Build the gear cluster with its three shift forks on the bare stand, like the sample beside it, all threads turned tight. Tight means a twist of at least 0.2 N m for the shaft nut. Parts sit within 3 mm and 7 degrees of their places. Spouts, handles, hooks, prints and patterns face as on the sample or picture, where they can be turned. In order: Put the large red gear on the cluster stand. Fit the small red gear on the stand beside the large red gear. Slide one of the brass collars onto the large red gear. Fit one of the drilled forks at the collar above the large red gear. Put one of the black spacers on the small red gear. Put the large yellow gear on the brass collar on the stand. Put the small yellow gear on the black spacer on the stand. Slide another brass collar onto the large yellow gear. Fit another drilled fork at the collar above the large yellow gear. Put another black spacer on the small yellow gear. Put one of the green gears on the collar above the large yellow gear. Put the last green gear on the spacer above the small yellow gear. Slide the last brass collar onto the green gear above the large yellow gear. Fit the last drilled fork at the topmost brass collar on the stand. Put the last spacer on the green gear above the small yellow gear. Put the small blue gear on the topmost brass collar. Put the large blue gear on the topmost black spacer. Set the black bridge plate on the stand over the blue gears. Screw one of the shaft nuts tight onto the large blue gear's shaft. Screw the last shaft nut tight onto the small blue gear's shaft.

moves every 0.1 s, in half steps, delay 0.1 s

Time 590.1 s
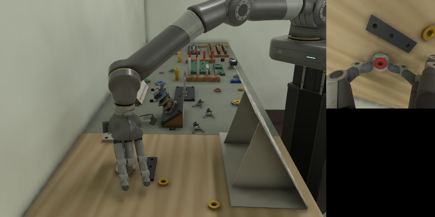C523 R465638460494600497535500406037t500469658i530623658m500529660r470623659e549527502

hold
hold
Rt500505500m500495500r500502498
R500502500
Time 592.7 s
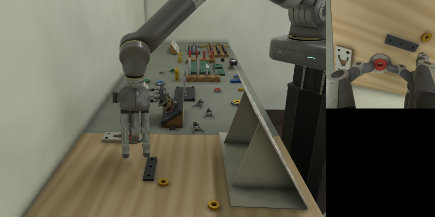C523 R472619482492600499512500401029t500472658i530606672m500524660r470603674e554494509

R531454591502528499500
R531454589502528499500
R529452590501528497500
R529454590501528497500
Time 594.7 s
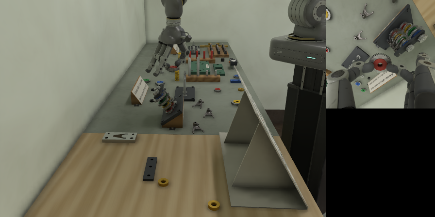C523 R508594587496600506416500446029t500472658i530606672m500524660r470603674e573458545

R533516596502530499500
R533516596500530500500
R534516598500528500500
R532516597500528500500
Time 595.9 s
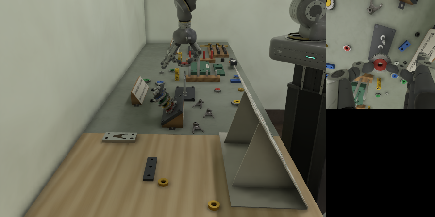C523 R522602630500600507401501489029t500472658i530606672m500524660r470603674e564466564

R502498499501500502500
R500498500
hold
hold
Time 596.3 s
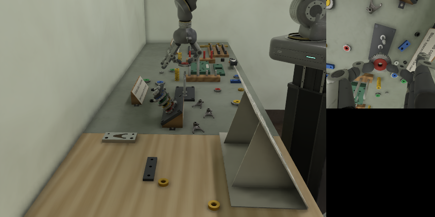C523 R522602630499600507401500489029t500472658i530606672m500524660r470603674e564466565

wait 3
R502498499
hold
R502498499
hold
hold
R501510497
R500524496
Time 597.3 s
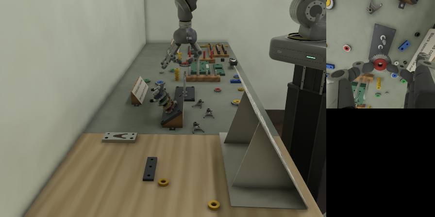C523 R523602630499600507401500489029t500472658i530606672m500524660r470603674e564466565

R500532496
R501536497
R504540499
R502544499
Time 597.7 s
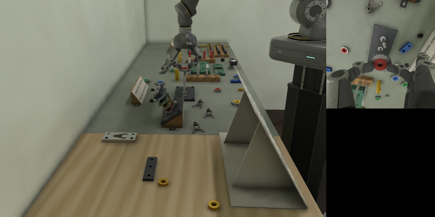C523 R523610629499600507401500489029t500472658i530606672m500524660r470603674e560470567

R500546500
R499552498
R502560499
R502564499
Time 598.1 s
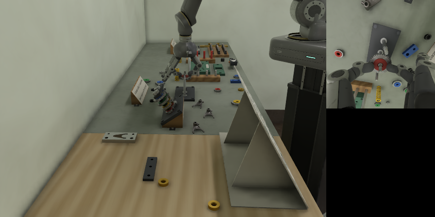C523 R523621629499600507401500489029t500472658i530606672m500524660r470603674e556477571

R502560499
R502552499
R502536499
R500520500
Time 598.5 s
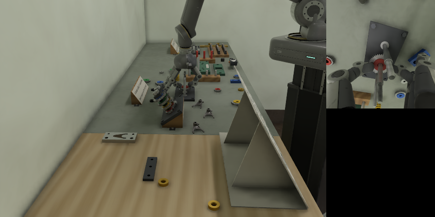C523 R523634629499600507401500489029t500472658i530606672m500525660r470603674e552484575

R500508500
hold
hold
Rt500503498i500501499m500495498r500503498
R502496499t500500501i500501500m500499500r500501500
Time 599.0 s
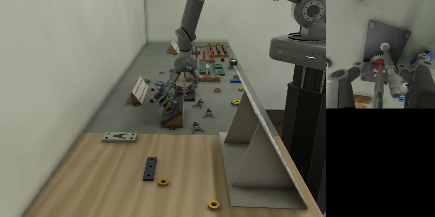C523 R523635629499600507401500489029t500472658i530605672m500525660r470603674e552485576

R502484499t500498500m500502500e502492489
R500464500t500497500i500502499m500503500
R499436498t500496500i500506496m500505500r500506496
R503416501499502498500i500512492r500513491
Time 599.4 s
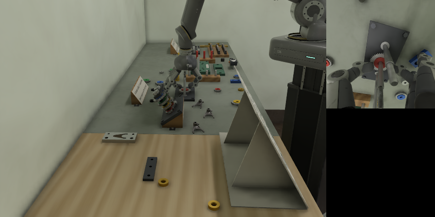C523 R523630629499600507401500489033t500470658i530606672m500527660r470603673e554480573

R507410502499510498500i500514489
R514416503497518499500i500513490r500511491
R520438503497528499500i500509493r500511491
R526460505497534499500
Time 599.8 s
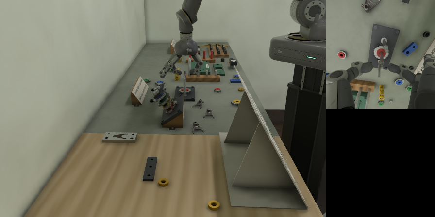C523 R525611630499600507400499499038t500468658i530621661m500530660r470616664e561470566

R526476505499536498500i500502498r500507495
R526484507500536500500i500502498
R528490506498536501500i500503497
R528494506497536499500
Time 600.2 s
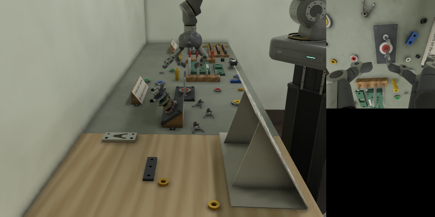C523 R531606631501600506404499527039t500468658i530622660m500530660r470624657e562468564

R526500507499534498500r500501499
R526506507500534500500i500504496e491508493
R528508506498536501500e490510495
R528512506498536501500r500502498
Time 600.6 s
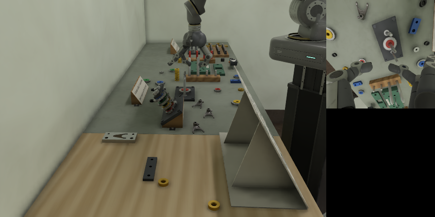C523 R537606632502600504414500552039t500468658i530622659m500530660r470623658e561469563

R528514506498536501500
R527518504500536500500
R528520506500534500500
R526520507498534501500
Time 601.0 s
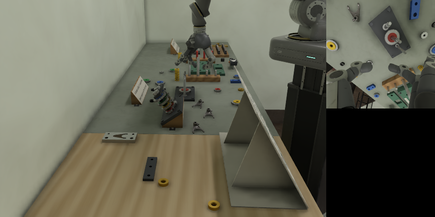C523 R543610633503600503432500573039t500468658i530622659m500530660r470623659e559472564

R528522506499536503500
R528526506501536502500
R527526504500536500500
R527526504500536500500
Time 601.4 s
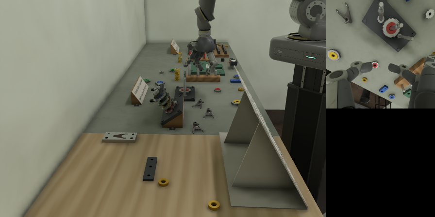C523 R549615635502600501455500589039t500468658i530622659m500530660r470623659e556475566

R528528506501534502500
R528528506499534503500
R528530506498536501500
R528530506500536500500
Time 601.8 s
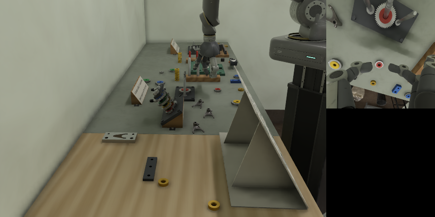C523 R555621636502600500481500598039t500468658i530622659m500530660r470623659e554480570

R527530504501534502500
R526528505501534502500e488524513
R528530506501536502500e485528512
R526530505501534502500
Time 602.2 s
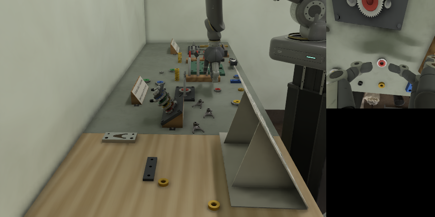C523 R561628637501600500508500600039t500468658i530622659m500530660r470623659e551486573

R524528506501530502500
R521524505501524502500
R513520501500516500500
R506514500500508500500
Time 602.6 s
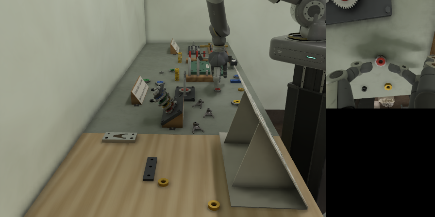C523 R566634638500600500529500596039t500468658i530622659m500530660r470623659e549490577

hold
hold
hold
hold
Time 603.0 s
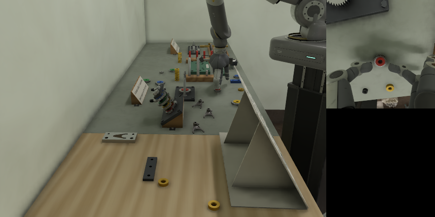C523 R567635638500600500531500595039t500468658i530622659m500530660r470623659e549491577

hold
R498512501500502500500
R496522501
R496522501
R498514501
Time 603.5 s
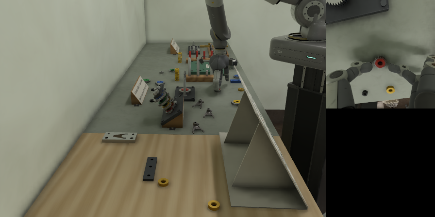C523 R566638639500600500532500595039t500468658i530622659m500530660r470623659e548494579

R500508500
hold
hold
hold
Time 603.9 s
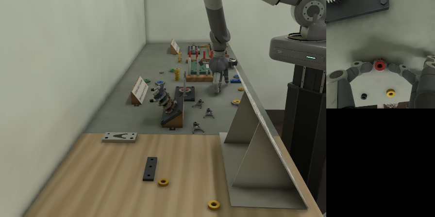C523 R566640639500600500532500595039t500468658i530622659m500530660r470623659e548494579

Rt500505500i500503498m500496500r500502498
Rt500506500m500495500
R500498500m500495500
Rt500504500m500495500
Rt500498500m500495500
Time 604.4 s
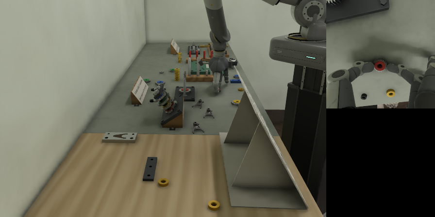C523 R566640639500600500532500595029t500473658i530624657m500525660r470622659e548494579

Rm500495500
Rt500500499m500498499
Rt500503498i500496504m500496498r500500499
Ri500493506m500497498r500498501
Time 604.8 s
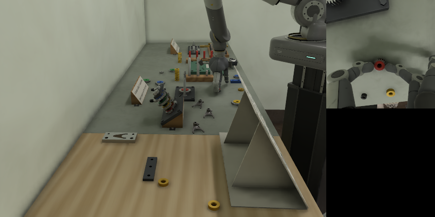C523 R566640639500600500532500595026t500471658i530624657m500521660r470622660e548494579

R500498500t500505498i500493506m500495498r500498502
R500494500i500495504m500494497r500499501
R499480498500502500500t500506498i500494505m500493497r500499500
R494466496500504500500i500493505m500492497r500498501
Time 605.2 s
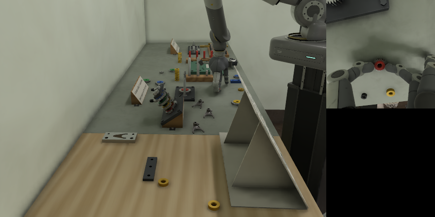C523 R566639639500600500532500595026t500472658i530618663m500521660r470617664e548493578

R484450491500510500500t500507497m500491496r500497502
R471440486500520500500i500497502m500490496r500492505
R457442478500528500500t500508497i500495503m500489495
R449448475500532500500i500494504m500488495r500492505
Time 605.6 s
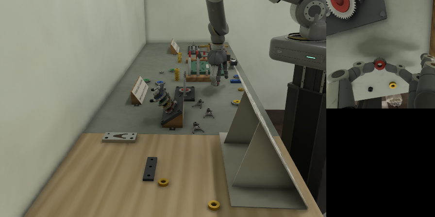C523 R561627636499600500543500590025t500473658i530611668m500521660r470611668e549486568

R447454474499534498500t500509496i500493504m500487494r500492505
R445456474499536498500i500494504r500492505
R445458474500536500500i500495503r500492504
R447458474500536500500i500495502
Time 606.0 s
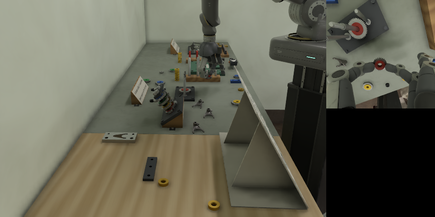C523 R549617631500600500565500576025t500473659i530604672m500522661r470602673e549484553

R447458474500536500500i500498501r500496502
R447460474498536501500i500498501r500497501
R445462474498534501500i500496502r500497501
R447464475500534500500i500497501e498514451
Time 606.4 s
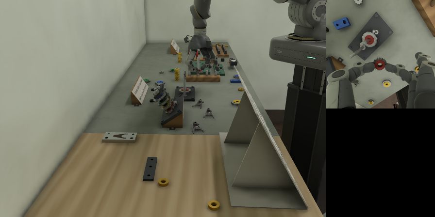C523 R538608625500600500584500555025t500473659i530600674m500522661r470596676e549485541

R447470474500534500500
R449480475500534500500i500498501
R456496481500528500500
R466512485500522500500
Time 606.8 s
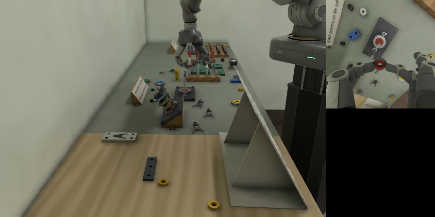C523 R526602619501600500595499531025t500473659i530597676m500522661r470594676e548490533

R481518490499514503500
R492518497
R500512500500500500500
hold
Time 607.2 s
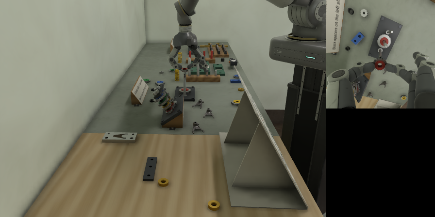C523 R522606618500600500597500523025t500473659i530595676m500522661r470594676e546493532

hold
hold
hold
hold
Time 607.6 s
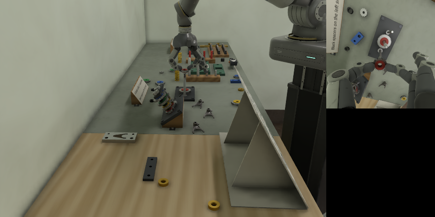C523 R522606617500600500597500523025t500473659i530595676m500522661r470594676e546493532

hold
R502512499
R502528499
R500540500
R500544500
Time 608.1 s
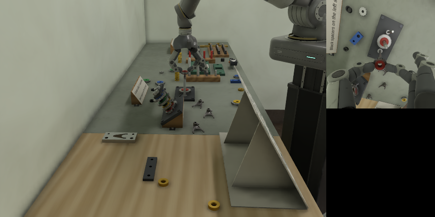C523 R522610617500600500597500523025t500473659i530595676m500522661r470594676e544496533

R503548501
R501552502
R500560500
R500562500
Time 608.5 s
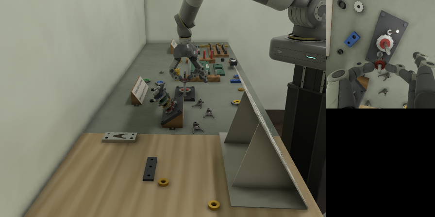C523 R522622618500600500597500523025t500473659i530595676m500521661r470594676e541504535

R500558500e485546506
R502550499e488540503
R502536499
R500520500
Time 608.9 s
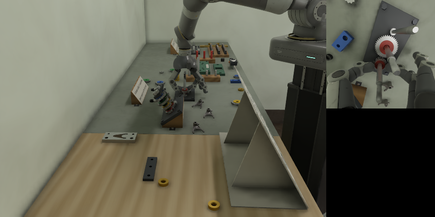C523 R522634617501600500597499523025t500473659i530595676m500521661r470594676e539512536

R500510500
hold
hold
R500500500t500504498m500493497
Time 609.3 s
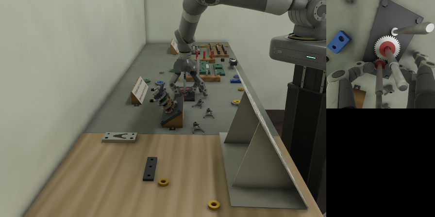C523 R522636618500600500597500523025t500473659i530595676m500521660r470594676e538513536

R502496499t500500499m500499500
R502482499t500498500m500501500
R500464500t500497500m500503500
R500438494t500494500i500507496m500508500r500507497
R500422483500498500500i500517491m500509500r500516491
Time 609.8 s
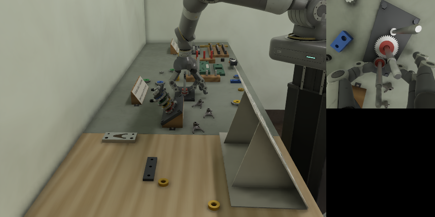C523 R523630617500600500597500523028t500471658i530595676m500523660r470595676e540507535

R501426454498492501500i500518489r500517491
R503440426497486499500i500516489r500516490
R502458407499482498500r500514490
R500470401499480498500i500508494r500512491
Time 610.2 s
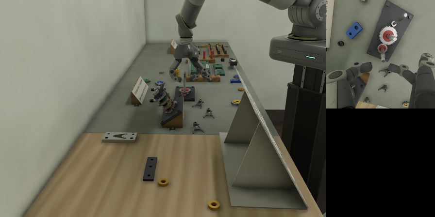C523 R523615606500600500595501530040t500467658i530612668m500531660r470614666e548494522

R501474399497480497500r500509493
R503474398497480497500i500507494
R501474399497480499500i500505496e555472433
R501474399497480499500i500505496
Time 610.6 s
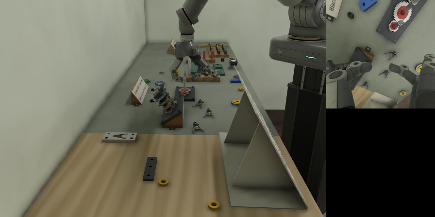C523 R523609583501600499589500545041t500466658i530618663m500531660r470625657e560487507

R503476398497482497500
R502474400497482497500i500505496
R502474400497480499500i500504496
R501474399497480499500
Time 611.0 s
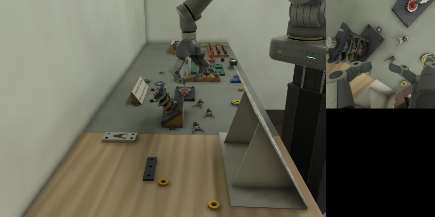C523 R523604561502600498582500557041t500466658i530622659m500531660r470625657e575481495

R502474400497480499500
R502474400497480499500
R502476400497480497500
R501478399497482497500
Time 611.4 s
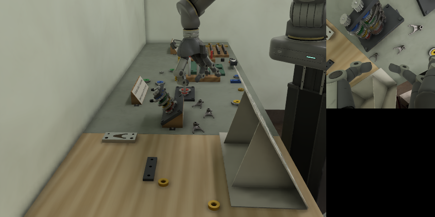C523 R524598538503600497572500569041t500466658i530625657m500531660r470625657e589476487

R500484397497480499500
R500488397497480499500e547502473
R503496398499480496500
R502504396499480496500
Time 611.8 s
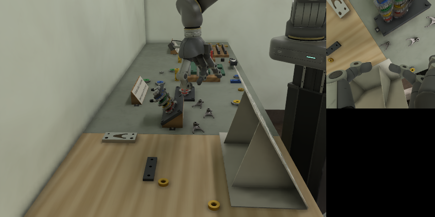C523 R524594516505600496561500579041t500466658i530625657m500531660r470625657e599477481

R500514397497480499500
R501520399497480499500
R502526400497480499500
R503532402497482499500
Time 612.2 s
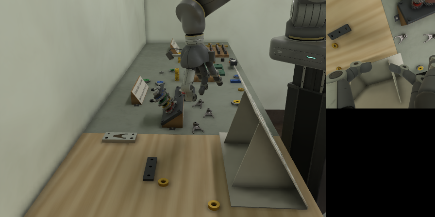C523 R525598493507600497548499588041t500466658i530625657m500531660r470625657e604481476

R501536403497482499500
R501538403497482499500
R501538405497482499500
R503538404497482499500
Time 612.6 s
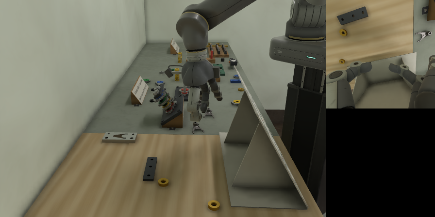C523 R525606471509600497535499594041t500466658i530625657m500531660r470625657e605490470

R501538405497482499500
R501538405497480499500e498552477
R501538405497480499500e496554478
R501538403500482500500
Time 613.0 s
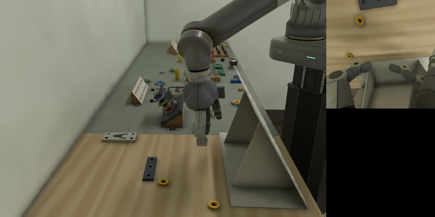C523 R526614450511599498521499598041t500466658i530625657m500531660r470625657e604501465

R501538403498482501500
R501538405497482499500
R501542409497484499500
R499546416497484499500
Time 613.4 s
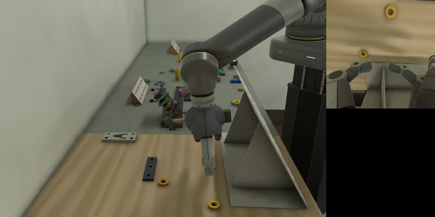C523 R526623428512599500507499600041t500466658i530625657m500531660r470625657e599515463

R499552438497488499500
R497554465498494501500
R499544486
R499528496
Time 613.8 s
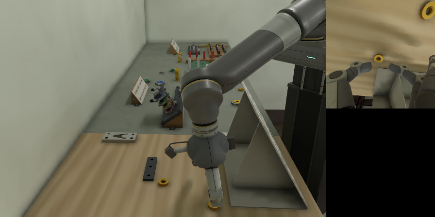C523 R526634416513599502499499600041t500466658i530625657m500531660r470625657e594527463

R498512501
R499504503498500501500
hold
hold
